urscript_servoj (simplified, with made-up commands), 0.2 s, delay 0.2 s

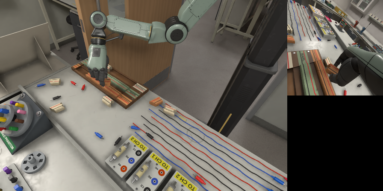R joints -30 26 76 37 -97 -78, 488 385 90, -1 0 -100, -42 91 1, 16, tips 19 34 148, 20 82 150, 8 54 76, -13 51 67. Torso joints 817. Base. Camera 35 852 637, 31 -62 -72, -88 -48 3
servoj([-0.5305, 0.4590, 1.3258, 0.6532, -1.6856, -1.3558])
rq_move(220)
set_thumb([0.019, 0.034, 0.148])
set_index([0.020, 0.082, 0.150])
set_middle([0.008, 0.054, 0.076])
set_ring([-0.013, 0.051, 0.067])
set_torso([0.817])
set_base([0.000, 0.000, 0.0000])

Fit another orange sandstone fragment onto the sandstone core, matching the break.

servoj([-0.4212, 0.5327, 1.1927, 0.6167, -1.5206, -1.2418])
rq_move(254)
set_thumb([0.020, 0.049, 0.144])
set_index([0.022, 0.068, 0.146])
set_base([0.000, 0.000, -0.0003])
